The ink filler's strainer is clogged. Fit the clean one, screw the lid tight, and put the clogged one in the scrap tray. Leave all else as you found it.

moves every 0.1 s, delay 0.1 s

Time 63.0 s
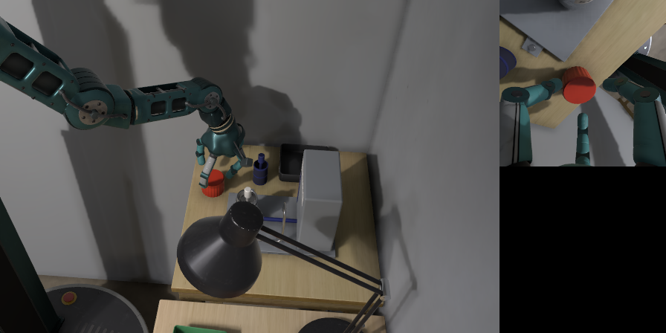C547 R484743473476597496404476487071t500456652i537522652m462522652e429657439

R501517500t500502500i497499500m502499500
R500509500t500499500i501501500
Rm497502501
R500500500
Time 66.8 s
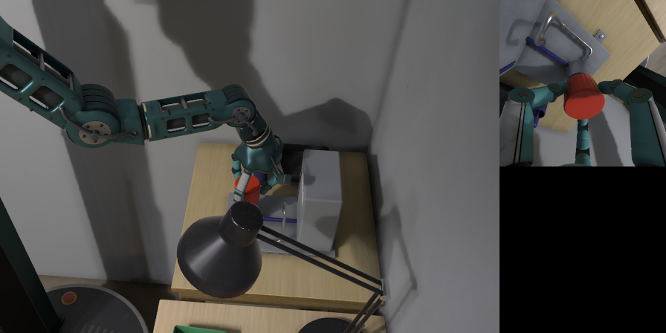C547 R505726447482598499402482493051t500466652i529517651m472516651e436657427

hold
R499501501500504500500
R499501501500509500500
R499501501500516500500
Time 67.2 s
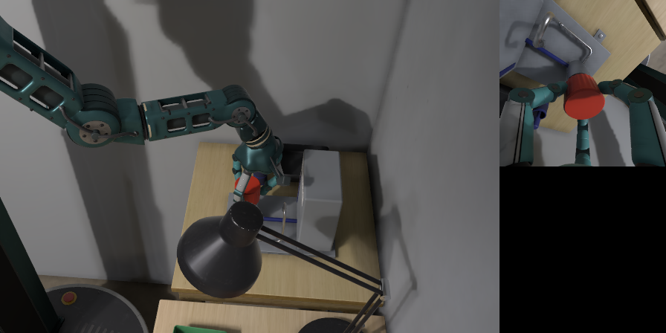C547 R505726447482598500402482498051t500466651i529517651m472516651e436657427

R499501500500524500500
R499501500500536500500
R499501500500546500500
R499501500500550500500
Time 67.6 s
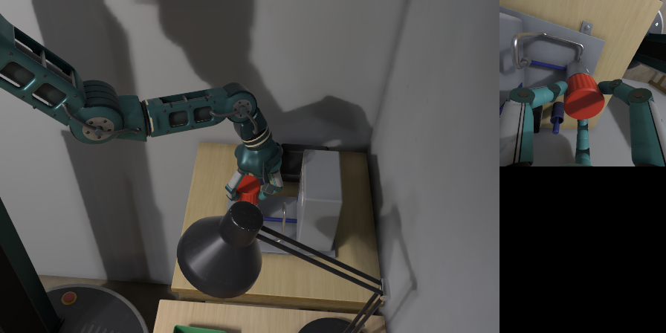C547 R505726447484598509414482548051t500466651i529517651m472516651e437655429

R499501500500552500500
R498501500500552500500
R498501500500552500500
R498501501500552501500
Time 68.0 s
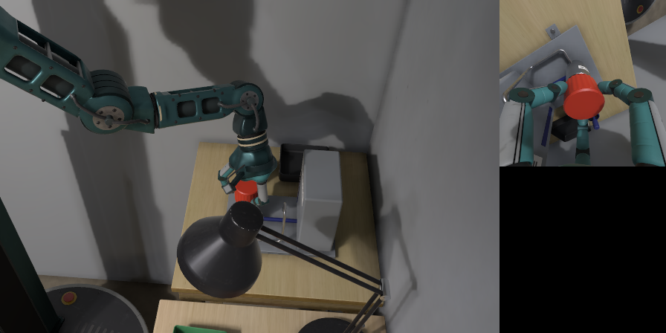C547 R505726447494598517463482591051t500466652i529517651m472516651e441652431

R498501501500552501500
R498501501500551500500i462477476m538478476
R498501501500551500500i462477476
R499501501500552501500i462477476
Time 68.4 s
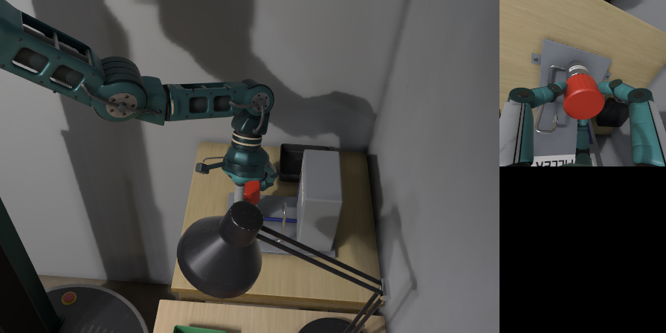C547 R505726447509598516546481587051t500466651i529517651m471516651e449645433

R499501501500552501500i462477476
R499501501500551501500i462476476
R499501501501551500500i462476476
R499501502501551500500i462476476
